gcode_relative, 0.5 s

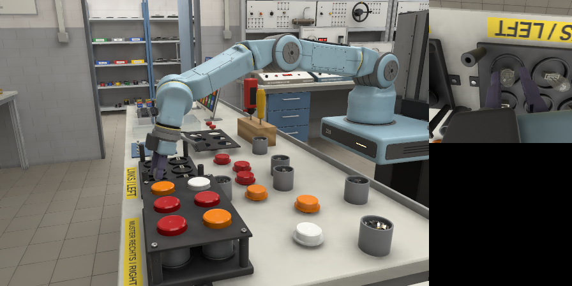R 804 201 46, 27 7 -96, 29 -96 1, 27. Base. Camera 831 952 335, -21 -94 -28, -97 23 -3

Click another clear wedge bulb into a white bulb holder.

G91 G1 X-6.8 Y-59.6 Z49.2 A-0.7 B1.9 C0.0 S26.7
